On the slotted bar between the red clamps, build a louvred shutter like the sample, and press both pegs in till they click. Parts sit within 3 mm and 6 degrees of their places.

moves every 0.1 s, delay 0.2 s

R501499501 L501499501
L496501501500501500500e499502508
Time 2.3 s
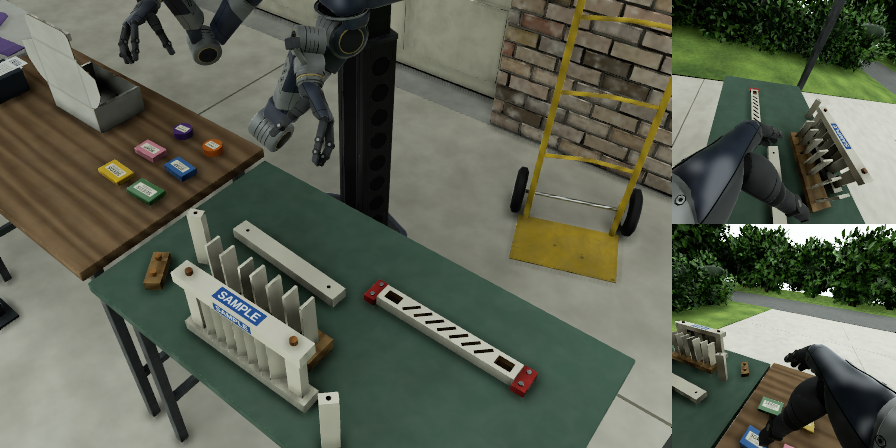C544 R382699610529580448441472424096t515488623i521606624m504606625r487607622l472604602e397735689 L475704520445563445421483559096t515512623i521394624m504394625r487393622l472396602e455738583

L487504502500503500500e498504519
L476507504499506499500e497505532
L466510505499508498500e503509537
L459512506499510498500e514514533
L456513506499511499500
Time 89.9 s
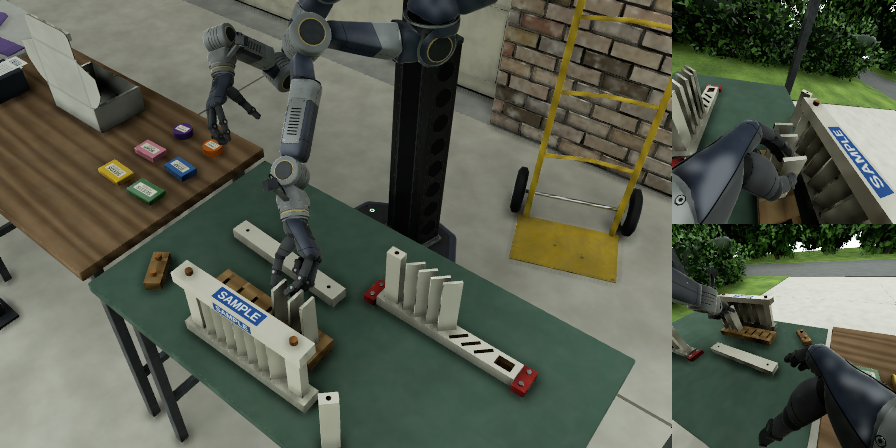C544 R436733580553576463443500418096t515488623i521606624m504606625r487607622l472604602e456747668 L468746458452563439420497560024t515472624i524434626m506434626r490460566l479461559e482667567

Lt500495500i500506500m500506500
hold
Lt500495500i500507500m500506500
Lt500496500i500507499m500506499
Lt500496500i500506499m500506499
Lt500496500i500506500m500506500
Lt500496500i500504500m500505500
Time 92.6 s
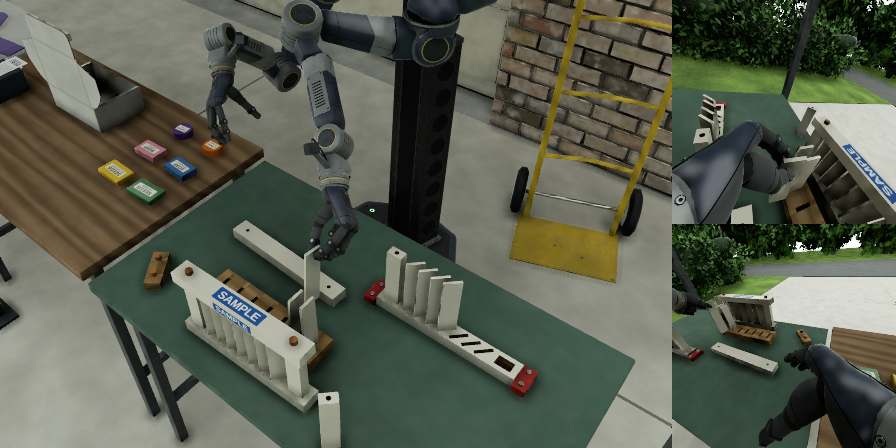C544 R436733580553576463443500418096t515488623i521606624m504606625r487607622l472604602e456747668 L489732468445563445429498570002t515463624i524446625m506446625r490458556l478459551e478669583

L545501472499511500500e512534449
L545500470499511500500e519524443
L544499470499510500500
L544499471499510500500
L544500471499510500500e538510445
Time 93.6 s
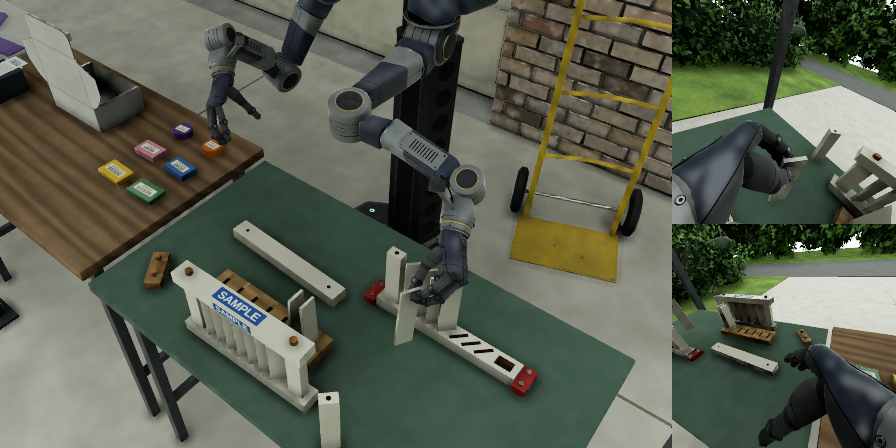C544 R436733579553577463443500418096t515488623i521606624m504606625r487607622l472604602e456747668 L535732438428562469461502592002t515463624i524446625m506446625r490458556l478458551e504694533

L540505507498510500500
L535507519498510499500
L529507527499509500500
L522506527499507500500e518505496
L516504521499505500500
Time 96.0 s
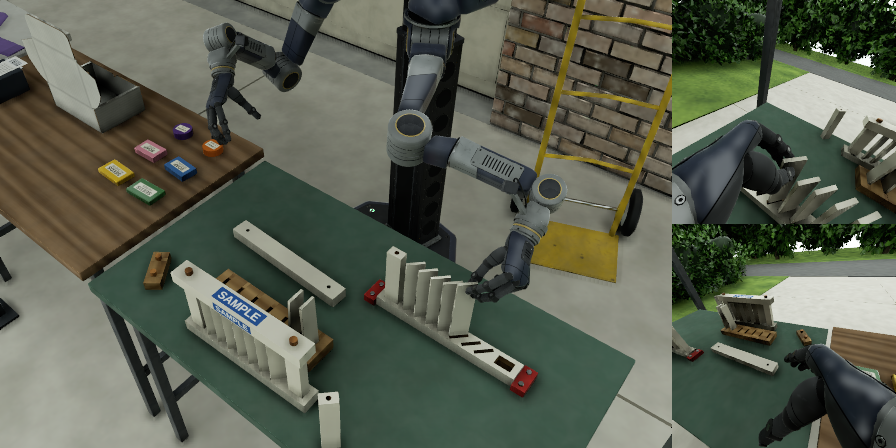C544 R436733579553577463443500418096t515488623i521606624m504606625r487607622l472604602e456747668 L562739448425565489488503599002t515463624i524446625m506446625r490458556l478458551e534700519

L500504501
L500506501
L500507502
L500507502
L500506501
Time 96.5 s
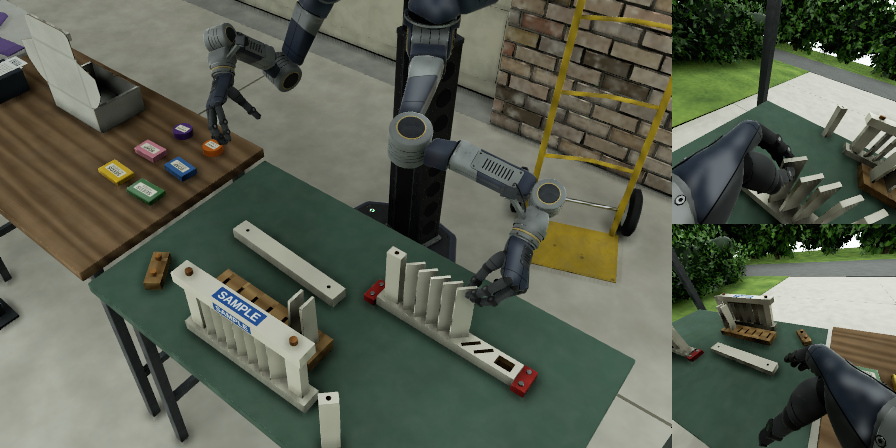C544 R436733579553577463443500418096t515488623i521606624m504606625r487607622l472604602e456747668 L562742448425565489488503599002t515463624i524446625m506446625r490458556l478458551e535701519

hold
hold
L500499502
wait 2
Lt501490497i498505499m500505498r500499500
Lt500497499i499502499m500502499r500499500
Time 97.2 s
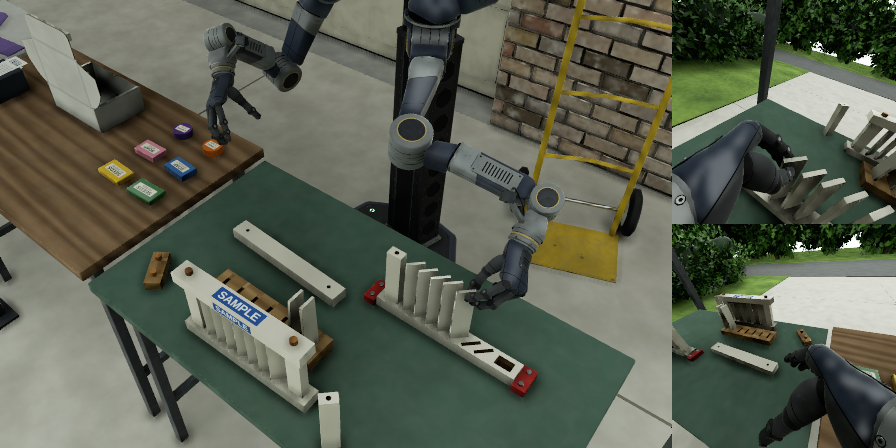C544 R436733579553577463443500418096t515488623i521606624m504606625r487607622l472604602e456747668 L562744448425565489488503599003t515463624i524446625m506446625r490457556l478458551e535703520

Lt500501500i500499500m500499500r500501500
Lt500502500i501498500m500498500r500501500
Lt500502500i501497500m500497500
hold
Ll500500501
L502499501t500499500i499499500m500498500r500502503l500501503
L504499501i499499500r500501506
Li499499500r500501505l501502506
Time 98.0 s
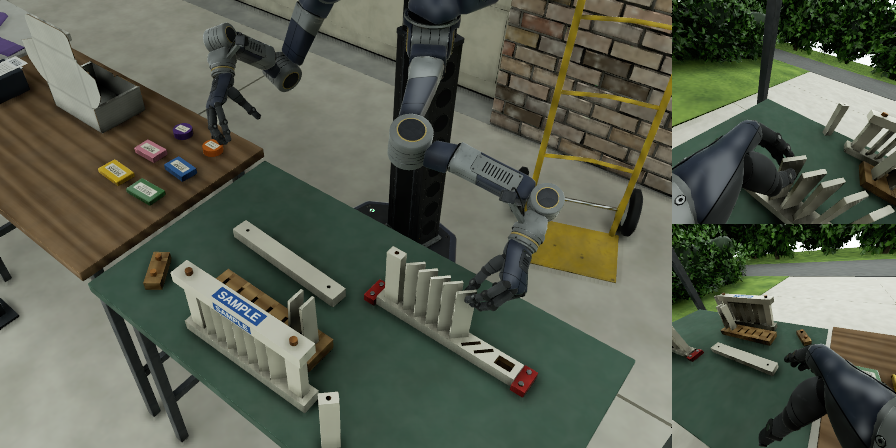C544 R436733579553577463443500418096t515488623i521606624m504606625r487607622l472604602e456747668 L562745448425565489488503599009t515466624i525443625m506443625r490458556l478458551e535703520

Ll500501504
Lr500500502l500500503
Lr500500502l500500502
Lt500504500i500495500m500496500r500500502
Lt500506500i500493500m500494500r500500502
Lt500506500r500500502l501500501
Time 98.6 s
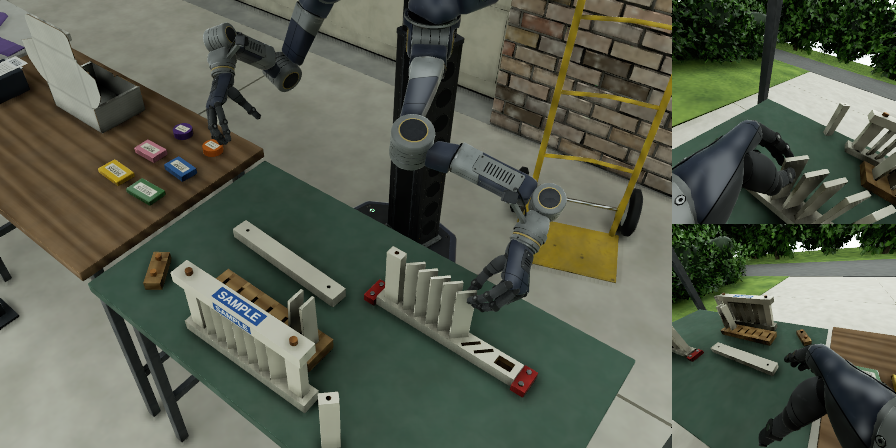C544 R436733579553577463443500418096t515488623i521606624m504606625r487607622l472604602e456747668 L563745448425565489488503599009t515465624i524442625m506441625r490460563l478460557e536703520

Lr500500502l501500501
hold
hold
L502497502
L507491502
L512483502
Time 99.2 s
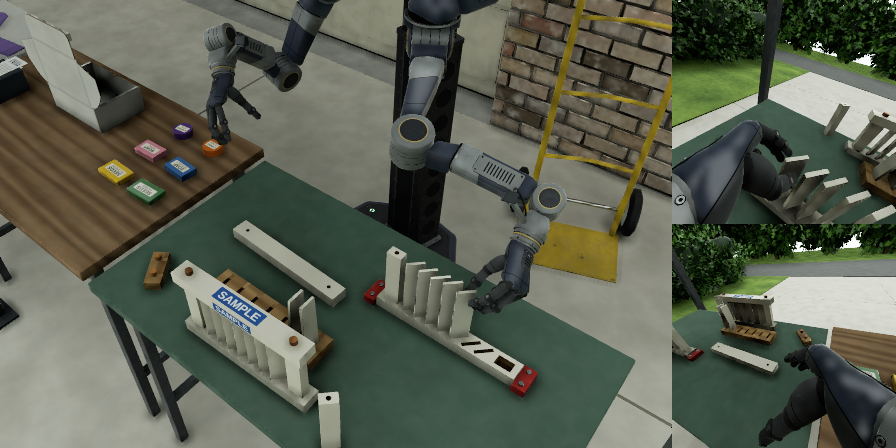C544 R436733579553577463443500418096t515488623i521606624m504606625r487607622l472604602e456747668 L563745448425565489488503599022t515471624i524435625m506435625r490460566l479461559e536703520

L513476502e507487495
L511473503e505485495
L502475503500498500500e495488498
L490479503500497500500e482490502
L476483505500495500500
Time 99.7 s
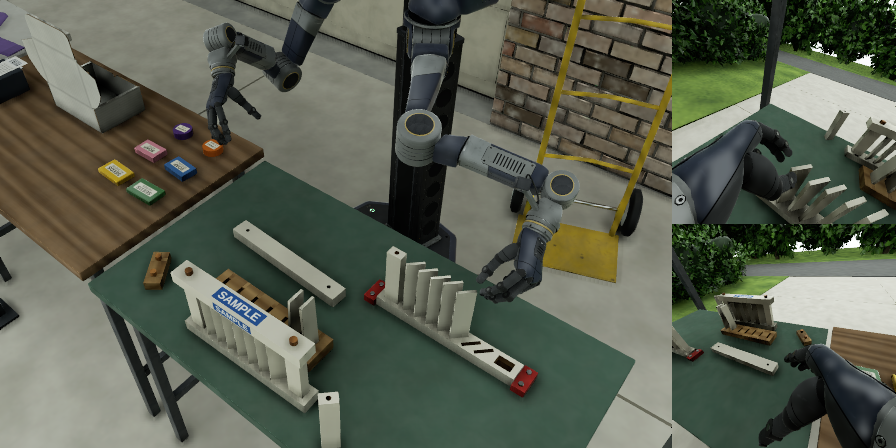C544 R437733579553577463443500418096t515488623i521606624m504606625r487607622l472604602e456747668 L568736449425565489488503599022t515471624i524435625m506435625r490460566l479461559e539698518

L466486506499492500500
L456489507499489500500
L450492509499488500500
L448496510499487500500e440495538
L448499509499487500500
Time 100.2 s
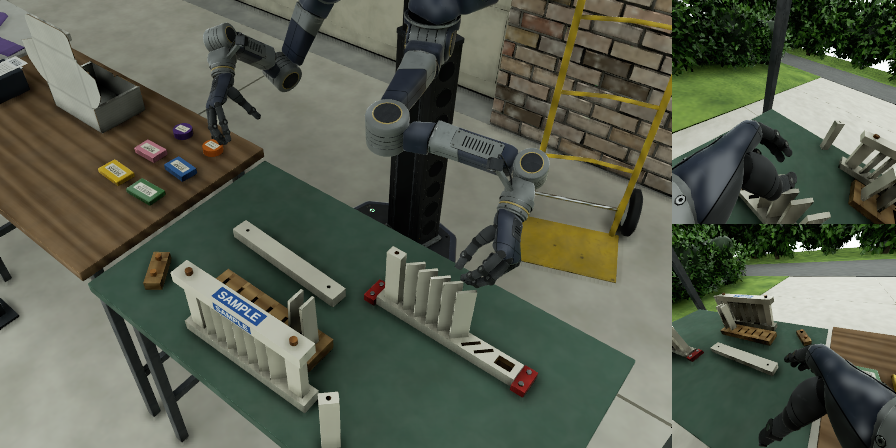C544 R436733579553577463443500418096t515488623i521606624m504606625r487607622l472604602e456747668 L554727450427565478475504597022t515471624i524435625m506435625r490460566l479461559e520695523

L447502509499487501500
L447504509499487501500
L447506509499487500500e461494558
L447507509499487500500
L447508508499487500500
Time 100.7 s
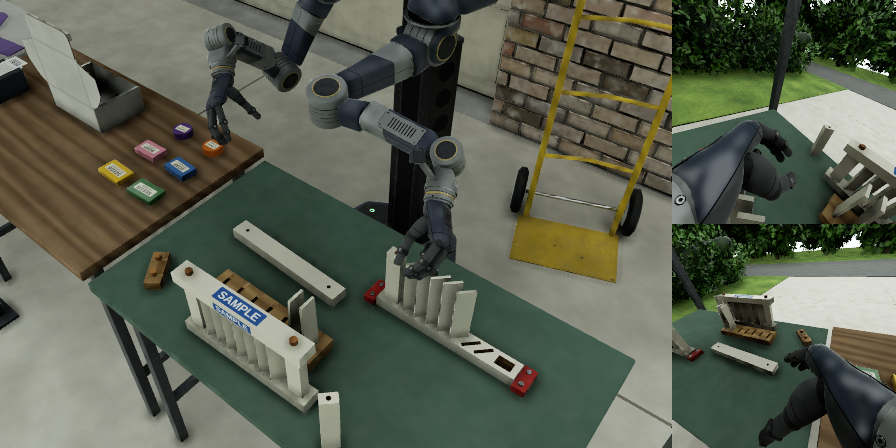C544 R436733579553577463443500418096t515488623i521606624m504606625r487607622l472604602e456747668 L526727454435564460452505587022t515472624i524435625m506435625r490460566l479461559e490694548

L448510508499487500500
L448512508499487500500
L450513507499487499500
L454512506499488499500
L460511506499490500500
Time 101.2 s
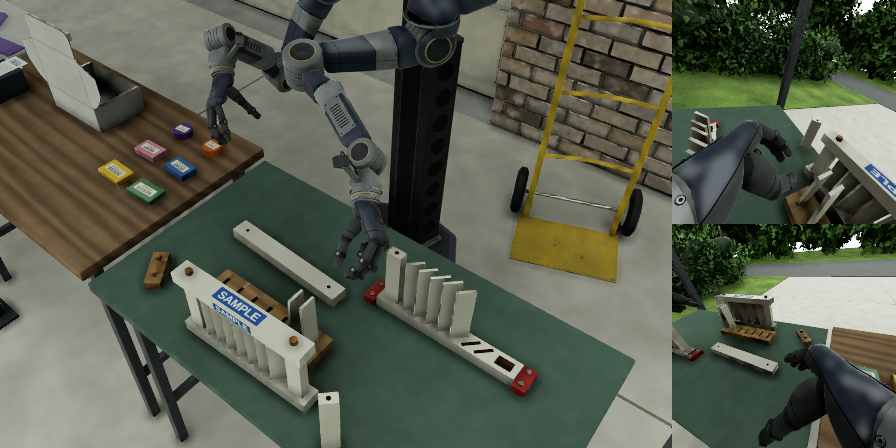C544 R436733580553577463443500418096t515488623i521606624m504606625r487607622l472604602e456747668 L497733457446563444432506573022t515472624i524435625m506435625r490460566l479461559e478686575

L471509505499492500500
L482506503500494500500
L492503501500497500500
hold
hold
